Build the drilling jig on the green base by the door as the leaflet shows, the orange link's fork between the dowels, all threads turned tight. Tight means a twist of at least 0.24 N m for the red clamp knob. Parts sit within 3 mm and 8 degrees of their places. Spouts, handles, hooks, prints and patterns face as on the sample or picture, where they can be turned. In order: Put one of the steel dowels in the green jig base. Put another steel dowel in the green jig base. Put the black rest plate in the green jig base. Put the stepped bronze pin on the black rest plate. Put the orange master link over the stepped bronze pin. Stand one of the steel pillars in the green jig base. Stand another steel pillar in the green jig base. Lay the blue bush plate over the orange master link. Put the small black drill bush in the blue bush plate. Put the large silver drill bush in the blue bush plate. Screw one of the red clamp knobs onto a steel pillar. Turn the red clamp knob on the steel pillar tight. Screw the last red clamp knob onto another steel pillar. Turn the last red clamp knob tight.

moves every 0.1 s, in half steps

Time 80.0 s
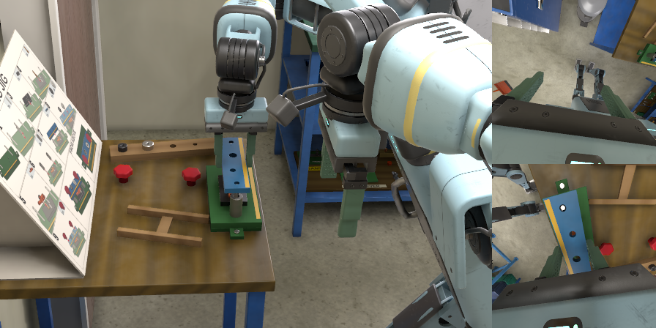C534 R509699542501600500400501492045e525642617 L539639434500600500492500600110e582590370

R500508500
R500508500
R502506499
R502502499
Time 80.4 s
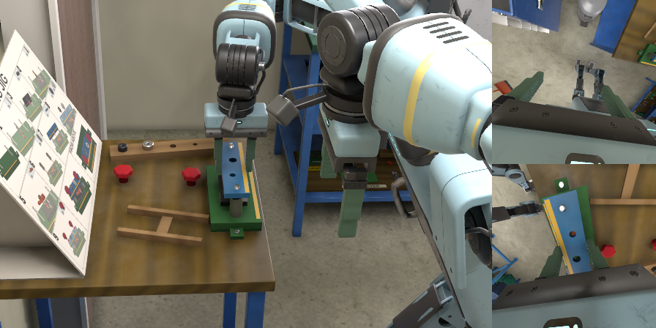C534 R509702542501600500400501492045e525643617 L539639434500600500492500600110e582590370

hold
hold
hold
R500502500
R500508500
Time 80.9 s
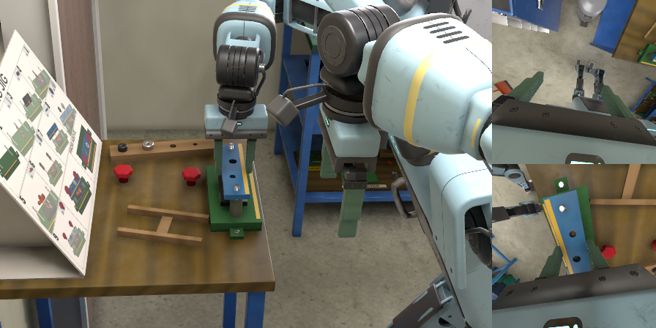C534 R509703542501600500400501492045e525644617 L539639434500600500492500600110e582590370

R500506500
hold
hold
R500502500500500500510
R500502500500500500508
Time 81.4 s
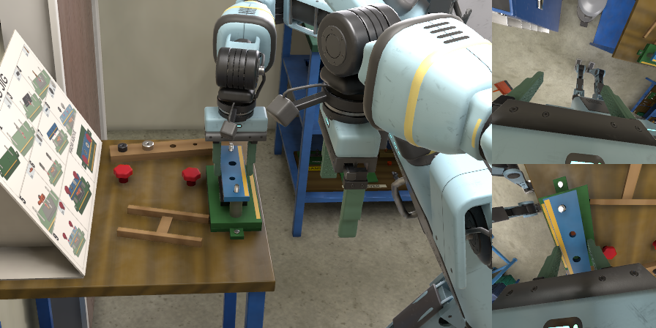C534 R508704542500600500400500492055e525644617 L539639434500600500492500600110e582590370

hold
hold
R501488502
R497468504
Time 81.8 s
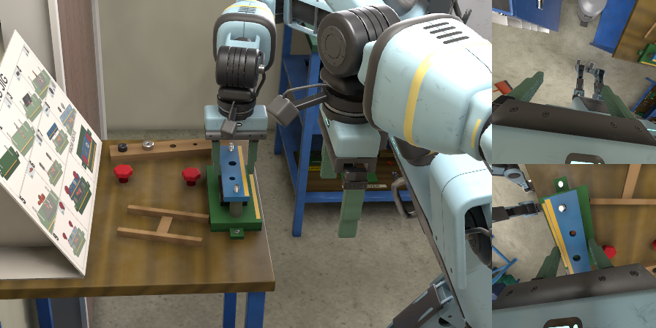C534 R508702542500600500400500492053e525644617 L539639434500600500492500600110e582590370

R476464514
R442480535
R420494550500500500482e517492516
R412502557
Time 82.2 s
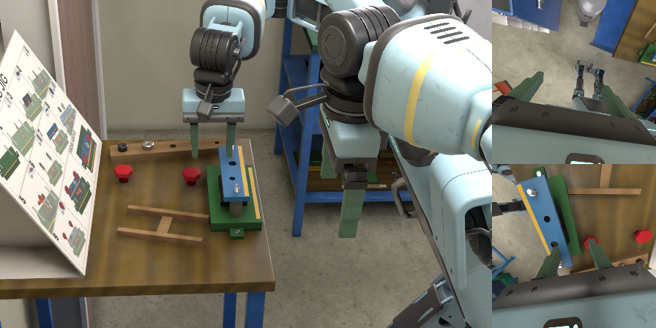C534 R498698548501600500400501492053e528642619 L539639434500600500492500600110e582590370

R411502555
R413504554
R413504554
R412504552
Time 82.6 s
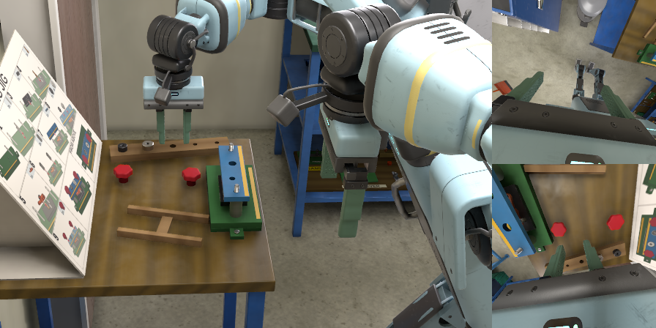C534 R477699561501600499400501492035e528643620 L539639434500600500492500600110e582590370

R410504553
R411504555
R413508554
R416514550
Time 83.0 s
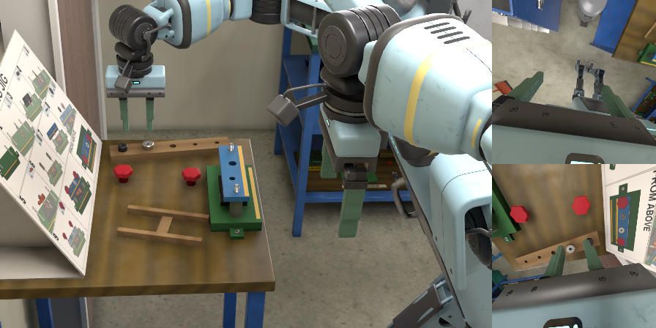C534 R458700573501600499400501492035e523644615 L539639434500600500492500600110e582590370

R434524539
R462536523e482508482
R487534509
R496518502
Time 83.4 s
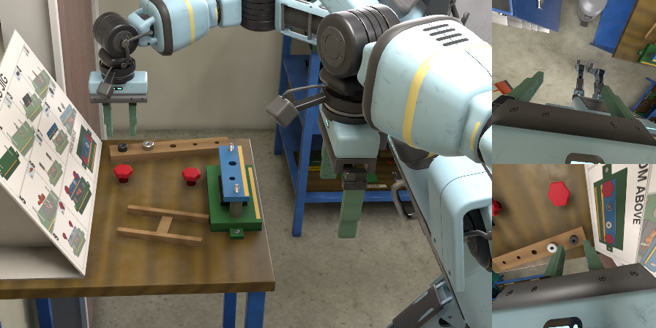C534 R451706577501600499400501492035e519646611 L539639434500600500492500600110e582591370

R499504498501500502500
hold
hold
hold
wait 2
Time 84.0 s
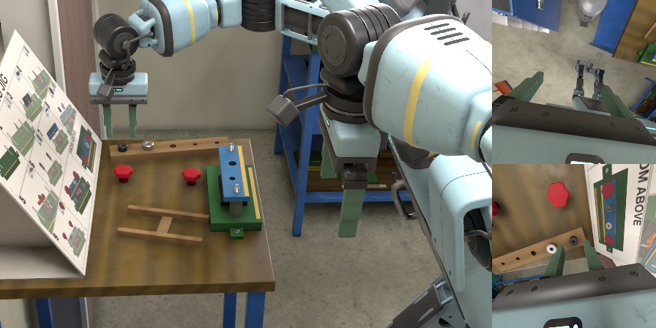C534 R451707577500600499400500492035e519646611 L539639434500600500492500600110e582591370

R500516500
R501532502
R501536502
R500532500
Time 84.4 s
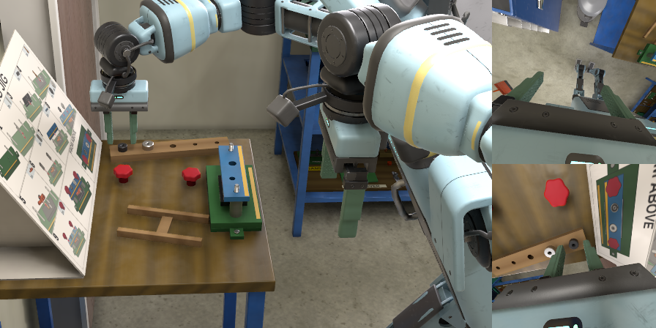C534 R451712577500600499400500492035e519648611 L539639434500600500492500600110e582591370

R502522499
R502512499
hold
hold
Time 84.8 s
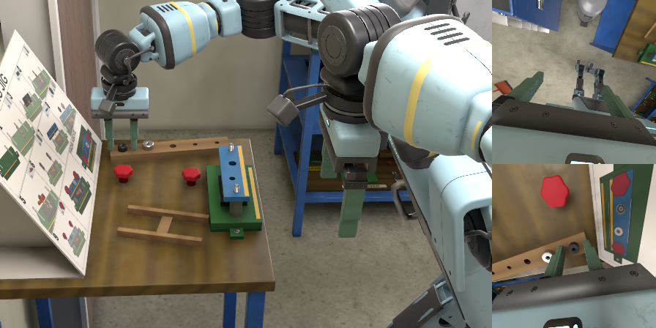C534 R451715577500600499400500492035e519649611 L539639434500600500492500600110e582591370

R500500500500500500464
hold
hold
hold
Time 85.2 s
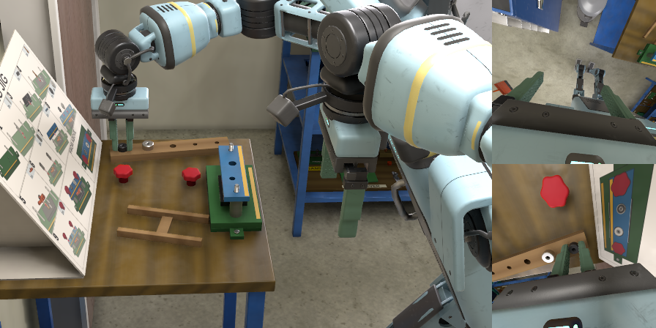C534 R451715577500600499400500492018e519649611 L539639434500600500492500600110e582591370

hold
hold
R502478499
R508458494
R534456474
